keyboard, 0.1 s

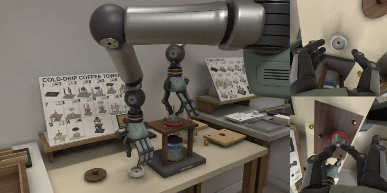R 118 239 872, 0 100 0, 78 0 -62, 12, tips 0 -16 145, 23 89 140, 0 14 146, -23 90 139. L -37 394 779, 1 100 0, -67 0 74, 70, tips 0 45 145, 23 -43 146, 0 -43 147, -23 -43 146. Base. Camera 466, 0 20 98, 100 1 0

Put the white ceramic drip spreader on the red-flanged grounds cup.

R> r6 L> f4
